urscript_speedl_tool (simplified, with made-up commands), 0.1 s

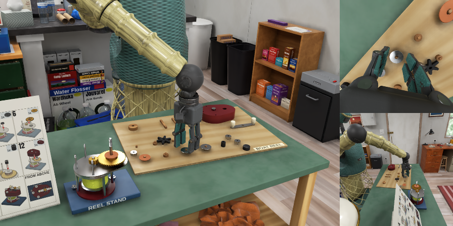R 66 585 1017, 0 100 0, -76 0 65, 46. Camera 631, 1 42 91, 100 -2 0

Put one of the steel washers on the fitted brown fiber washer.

speedl(in_tool([0.000, 0.000, 0.040, 0.00, 0.00, 0.00]), a=5)
rq_move(150)
